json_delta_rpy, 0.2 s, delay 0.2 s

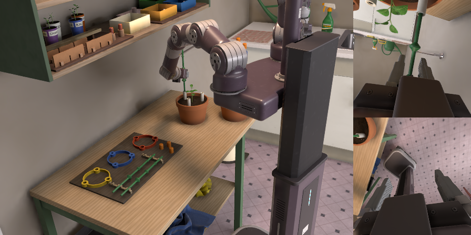R 130 -406 401, 0 0 -100, -58 -82 0, 94. L 611 -123 253, 39 -82 -41, 90 43 0, 32. Base. Camera -713 1148 977, 65 -59 -47, -69 -72 -6

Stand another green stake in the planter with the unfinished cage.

{"right": {"position": {"x": 0.6, "y": -0.3, "z": -0.2}}, "left": {"position": {"x": -7.9, "y": 18.0, "z": 4.8}}}
